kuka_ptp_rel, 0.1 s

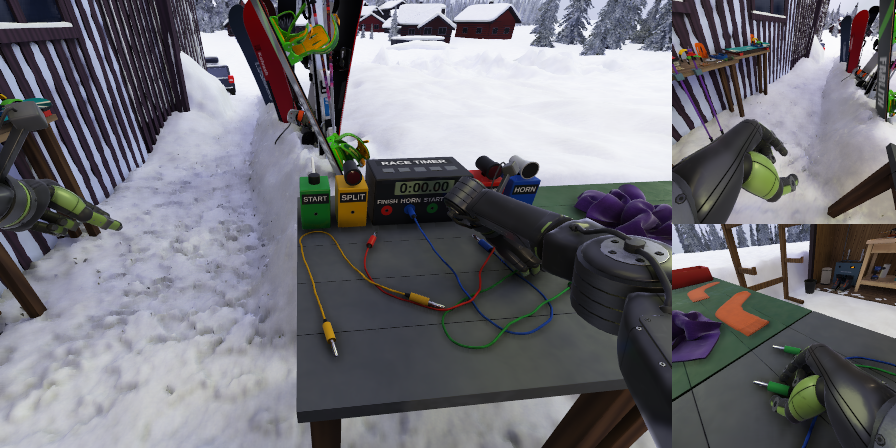R joints 89 28 -104 39 -124 108 -7, 592 -486 794, 31 -56 -77, -88 -47 -2, 12, tips 16 28 125, 16 66 125, 6 44 74, -10 40 66, -22 39 60. L joints 66 55 -36 105 49 -84 90, 587 310 949, 46 -46 -76, -71 -71 0, 17, tips 15 -24 124, 15 -69 126, 6 -43 75, -10 -40 66, -22 -39 60. Torso joints 228. Base. Camera 110 -8 1219, 84 -10 -54, -11 -99 0

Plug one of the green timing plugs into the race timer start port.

R: GRIP(4.7)
R: SET_index({index_x 0.5, index_y -1.1, index_z -0.3})
L: GRIP(17.6)
